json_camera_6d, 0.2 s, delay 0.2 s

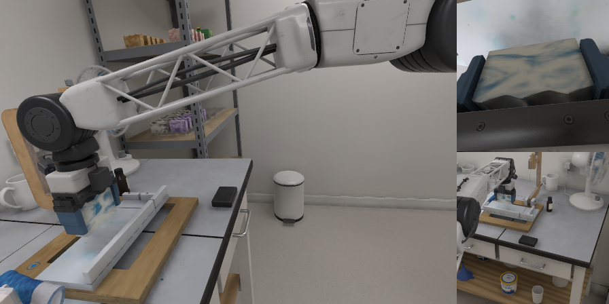R -266 121 463, 10 94 33, 19 -34 92, 86. Camera 1236, -9 -94 -33
{"arm": {"position": [-0.266, 0.121, 0.463], "rotation": [-0.977, 0.028, 0.213, 0.191, -0.340, 0.921], "gripper": 0.086}}

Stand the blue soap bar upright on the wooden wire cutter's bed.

{"arm": {"position": [-0.265, 0.125, 0.465], "rotation": [-0.977, 0.028, 0.213, 0.192, -0.340, 0.921], "gripper": 0.081}}
